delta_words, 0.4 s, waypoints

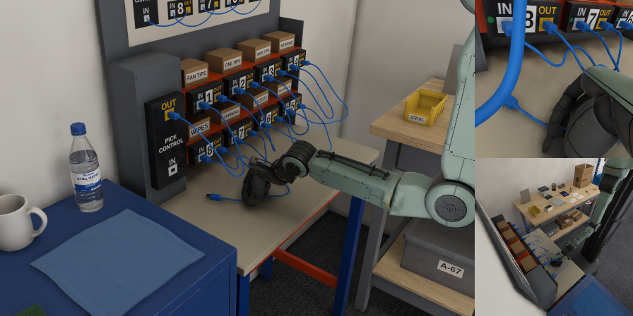R 34 716 1047, -42 91 -4, -8 1 100, 0, tips 23 48 128, 26 63 130, 8 54 76, -14 52 67. Base. Camera 714, 1 48 88, 100 -2 0

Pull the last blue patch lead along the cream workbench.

R right 28 up 10 near 31 cw 8 tipright 6t502518490i503483489m500499501r500500500 B500500500
